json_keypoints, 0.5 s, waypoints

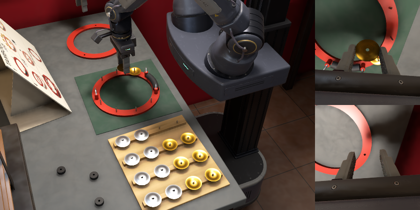R 430 -402 911, 0 0 -100, 21 -98 0, 44. L 384 -10 884, 0 1 -100, 5 -100 -1, 43. Camera 681 1041 1766, -27 -66 -70, -93 37 0
{"right": {"points": [430.1, -402.1, 1030.9, 423.6, -371.0, 910.8, 437.2, -433.8, 911.0]}, "left": {"points": [383.8, -11.2, 1004.5, 385.2, -41.8, 884.2, 382.0, 21.5, 884.8]}}

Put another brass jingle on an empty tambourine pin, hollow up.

{"right": {"points": [430.1, -402.1, 1030.8, 423.5, -371.0, 910.7, 437.2, -433.7, 910.9]}, "left": {"points": [402.7, -66.2, 1004.0, 404.6, -95.4, 883.9, 401.7, -36.0, 884.1]}}
